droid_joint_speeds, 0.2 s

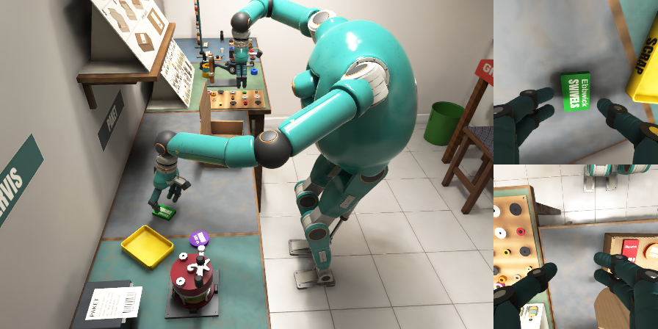R joints 79 79 -54 130 95 -92 -20, 366 -234 203, 0 0 -100, 1 100 0, 44, tips 0 -31 146, 12 30 146, -12 30 147. L joints 77 52 -64 65 76 -72 -94, 628 298 51, 17 0 -98, 54 84 9, 51, tips 0 35 145, 12 -34 147, -12 -34 146. Torso joints 454. Base. Camera 410 1077 838, -4 -77 -63, -100 5 0

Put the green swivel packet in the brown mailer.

[0.00, 0.00, 0.00, -0.01, 0.00, 0.00, -0.01, 0.65, 0.000, 0.000, 0.000, 0.000, 0.000, 0.000, 0.000, 0.000, 0.000, 0.19, -0.41, -0.02, -0.88, 0.24, -0.32, -0.33, 0.52, 0.000, 0.026, 0.000, 0.000, -0.024, -0.002, 0.000, -0.025, -0.001, 0.000, 0.000, 0.000, 0.00]
